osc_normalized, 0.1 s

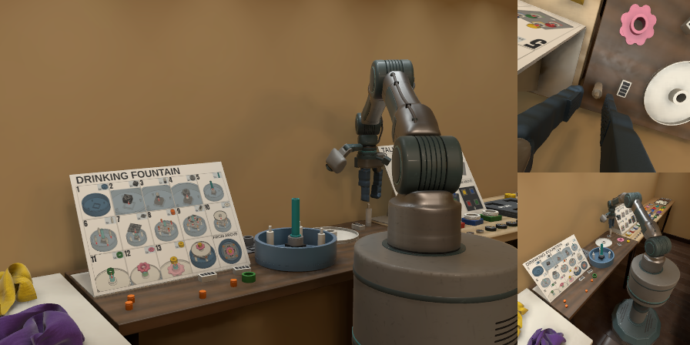R 553 -495 100, 0 0 -100, 13 99 0, 34. Base. Camera -619 1073 470, 73 -67 -14, -68 -74 -1

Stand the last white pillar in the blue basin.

[0.003, -0.001, -0.035, 0.000, 0.000, 0.000, 0.25, 0.000, 0.000, 0.000]
